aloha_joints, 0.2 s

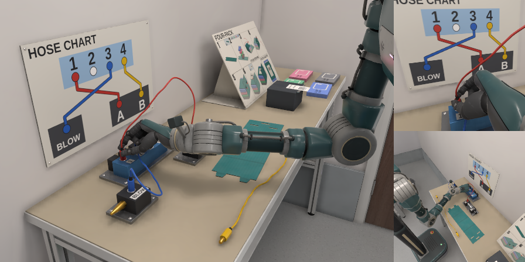R joints 4 1 -17 90 -54 -28 104, 626 -69 74, 74 34 -57, 63 -65 42, 0, tips 17 40 123, 16 60 126, 6 45 63, -10 43 56, -22 42 50. Torso joints 818. Base. Camera 232 612 488, 26 -87 -43, -96 -29 0
[0.078, 0.024, -0.288, 1.565, -0.938, -0.487, 1.812, 0.00, 0.017, 0.040, 0.123, 0.016, 0.060, 0.126, 0.006, 0.045, 0.063, -0.010, 0.043, 0.056, -0.022, 0.042, 0.050, 0.818, 0.000, 0.000, 0.000]

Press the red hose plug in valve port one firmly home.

[0.077, 0.031, -0.297, 1.543, -0.936, -0.496, 1.824, 0.00, 0.019, 0.066, 0.111, 0.022, 0.029, 0.111, 0.006, 0.045, 0.063, -0.010, 0.043, 0.056, -0.022, 0.042, 0.050, 0.817, 0.000, 0.000, 0.000]
